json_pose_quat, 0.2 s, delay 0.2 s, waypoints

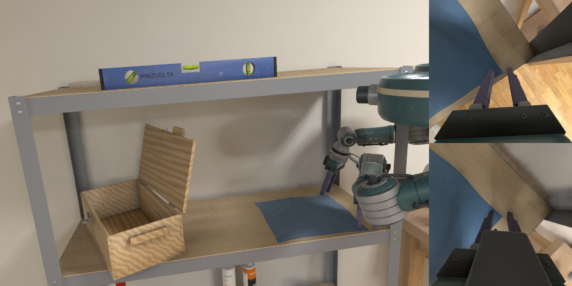R 508 -234 19, 33 -5 -94, -13 -99 0, 30. L 317 -33 20, 10 -37 -92, -97 -26 0, 30. Camera 121 933 510, 59 -77 -23, -80 -60 -7
{"right": {"position": [0.508, -0.234, 0.019], "rotation": [0.012, 0.983, -0.066, 0.169], "gripper": 0.030}, "left": {"position": [0.317, -0.033, 0.020], "rotation": [0.121, 0.778, -0.597, 0.157], "gripper": 0.030}}

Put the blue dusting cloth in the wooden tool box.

{"right": {"position": [0.508, -0.232, 0.008], "rotation": [0.012, 0.983, -0.067, 0.171]}, "left": {"position": [0.316, -0.033, 0.009], "rotation": [0.120, 0.780, -0.594, 0.157]}}
